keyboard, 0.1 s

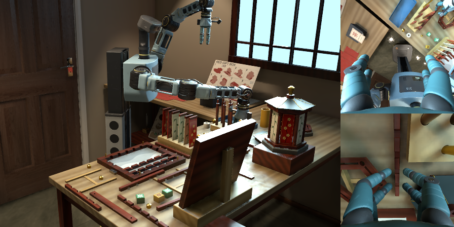R 392 704 1888, 0 100 0, 72 0 69, 22, tips 18 -20 131, 19 19 131, -19 19 131, -19 -19 131. L 209 261 2240, 0 100 0, -14 0 -99, 112, tips 19 66 131, 19 -66 131, -19 -66 131, -19 66 131. Base. Camera 765, 0 30 95, 100 -2 0

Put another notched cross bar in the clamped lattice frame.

R> f10
